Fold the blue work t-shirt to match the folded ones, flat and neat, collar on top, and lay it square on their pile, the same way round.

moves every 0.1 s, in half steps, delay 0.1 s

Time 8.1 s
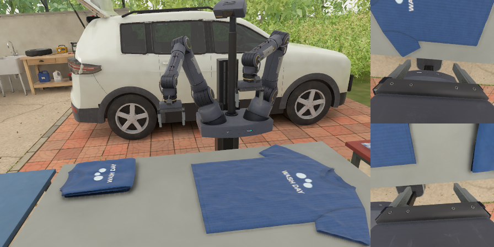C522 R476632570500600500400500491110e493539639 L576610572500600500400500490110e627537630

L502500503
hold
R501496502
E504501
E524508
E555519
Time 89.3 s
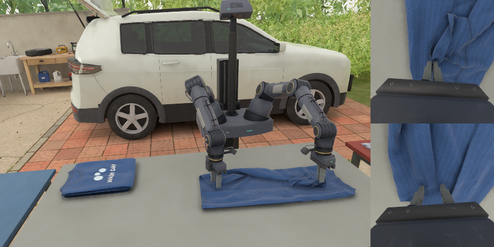C522 R527684508500600500540500409041e508582571 L640676496501599490490510599004e638592577

hold
R500500502
R500500502
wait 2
R500498500500502500494
R502498498500500500489
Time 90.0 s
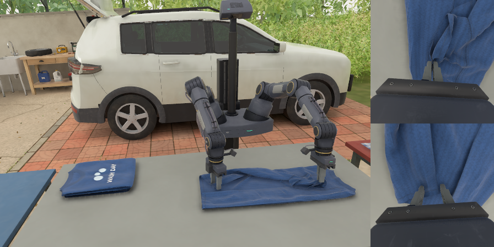C522 R527685508500600500541500409041e508582571 L640676496501599490490510599004e638592577

R502500498
R502500496498500500484
hold
R502498496500500500493
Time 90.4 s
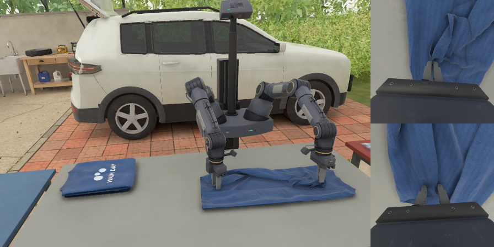C522 R527685507500600500541500409025e509583571 L640676496501599490490510599004e638592577

hold
R502498498500500500495
R502498498
R502500496500500500496
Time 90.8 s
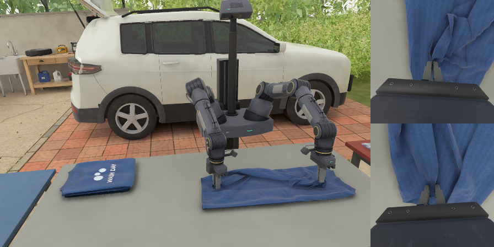C522 R527685506500600500541500409014e509584570 L640676496501599490490510599004e638592577

R502500496
R502500498500500500497
R502498498
R502498498
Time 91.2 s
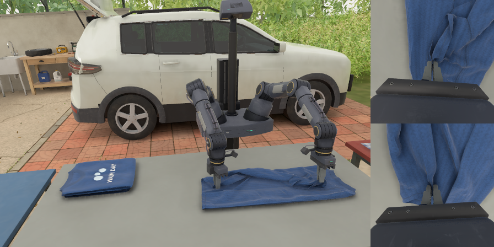C522 R528685505500600500540500409005e510585570 L640676496501599490490510599004e638592577

hold
hold
R500500500498500500495
hold
